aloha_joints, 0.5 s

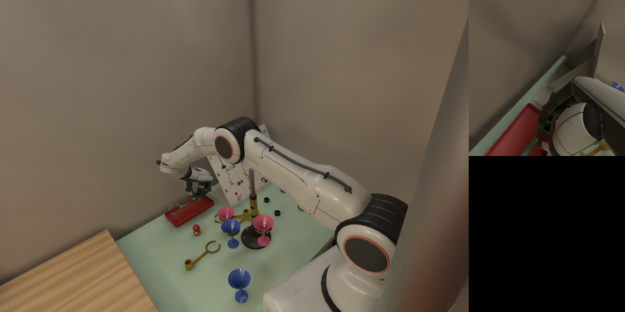R joints -16 67 57 -61 65 96, 835 94 78, 11 7 -99, 34 -94 -3, 17, tips 21 47 176, 34 84 177, 9 87 178, -14 61 80, -31 59 73. Torso joints 576. Base. Camera -106 367 790, 78 -41 -48, -51 -86 -9
[-0.277, 1.162, 0.987, -1.068, 1.137, 1.676, 0.12, 0.021, 0.047, 0.176, 0.034, 0.084, 0.177, 0.009, 0.087, 0.178, -0.014, 0.061, 0.080, -0.031, 0.059, 0.073, 0.576, 0.000, 0.000, 0.000]

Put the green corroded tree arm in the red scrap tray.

[-0.277, 1.172, 0.982, -1.071, 1.126, 1.692, 0.02, 0.021, 0.070, 0.168, 0.032, 0.076, 0.174, 0.008, 0.073, 0.172, -0.014, 0.062, 0.079, -0.031, 0.059, 0.073, 0.576, 0.000, 0.000, 0.000]
